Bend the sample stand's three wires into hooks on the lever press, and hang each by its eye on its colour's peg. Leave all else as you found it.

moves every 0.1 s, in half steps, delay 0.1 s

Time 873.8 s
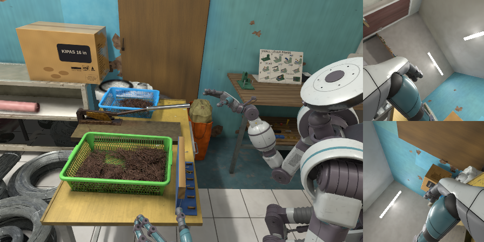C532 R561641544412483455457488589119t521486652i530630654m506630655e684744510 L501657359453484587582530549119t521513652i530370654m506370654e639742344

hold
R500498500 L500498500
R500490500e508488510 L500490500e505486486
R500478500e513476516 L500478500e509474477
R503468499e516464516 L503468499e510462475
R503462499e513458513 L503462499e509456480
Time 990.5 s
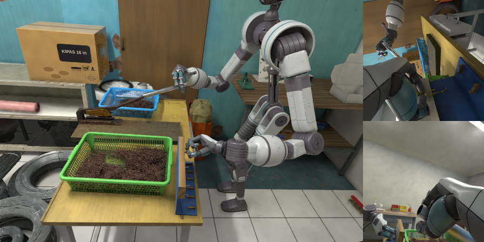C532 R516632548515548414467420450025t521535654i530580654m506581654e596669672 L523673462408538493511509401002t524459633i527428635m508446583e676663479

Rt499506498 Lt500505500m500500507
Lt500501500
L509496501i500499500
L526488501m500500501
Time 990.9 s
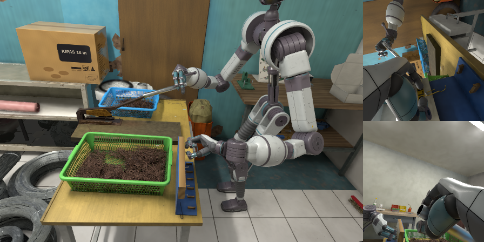C532 R516632548515548414467420450023t521537653i530580654m506581654e596669672 L523673462408538493511509401011t524465633i526420635m508446592e676663479

Rt499504499 L543482500500498500500m500500501
L551480496
Rt499503500 L551484486505492496500
Rt500503500 L548492465513486492500e544484506
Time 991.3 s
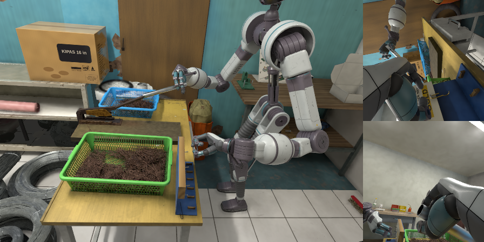C532 R516632548515548414467420450023t521537653i530580654m506581654e596669672 L531670462408539492512509401011t524464633i526420635m508446593e683661481

Rt500503500 L545500448521478487500e538484504
L538506437525474485500e530486501
L535508434525472485500
L534510431523472484500
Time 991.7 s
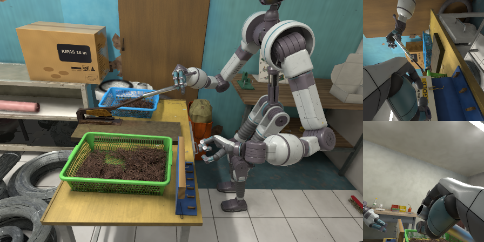C532 R516632548515548414467420450025t521535653i530580654m506581654e596669672 L540670451414549485529521406011t524464633i526420635m508446593e691658482

L533510433524472482500
L533510430524470482500
L533510430525470485500
L534510431525472485500
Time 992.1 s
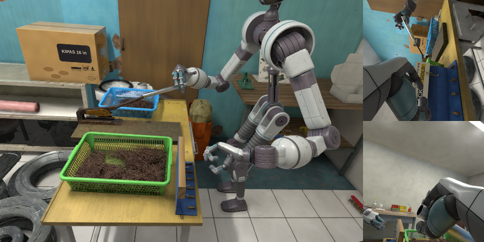C532 R516632548515548414467420450025t521535653i530580654m506581654e596669672 L547673437424562478549531419011t524464633i526420635m508446593e695655480

L533508433523472484500
L533510430524472482500
L534510429524470482500
L533510430524470482500e517470471
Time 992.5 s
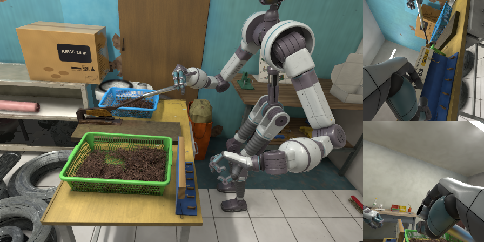C532 R516632548515548414467420450025t521535653i530580654m506581654e596669672 L555675422436574476567538437011t524464633i526420635m508446593e698651477

Rt500505499 L533510430523472484500e515468467
L533510430523472484500e511470469
L530512431524472482500e505472467
L520512434524472482500e500470461
